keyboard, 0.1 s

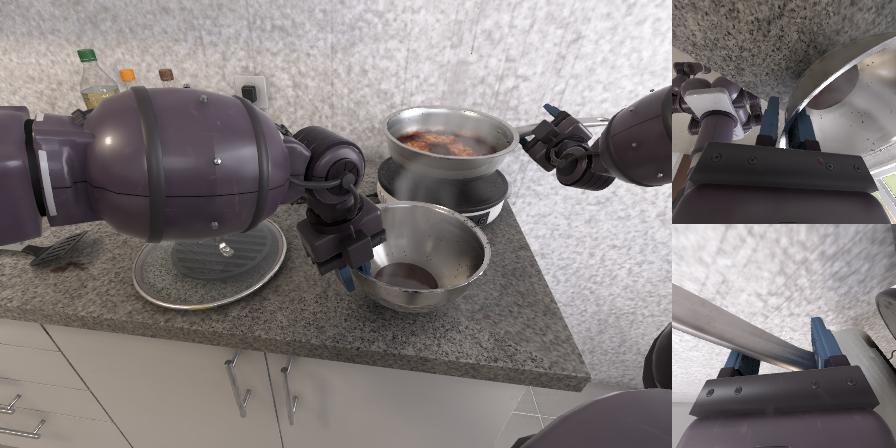R 420 260 719, -4 -7 100, -58 81 3, 62. L 23 336 357, 21 97 8, 86 -22 45, 15. Camera 1342, 0 58 82, 100 0 0

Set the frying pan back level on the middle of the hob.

R> x9 L> x15
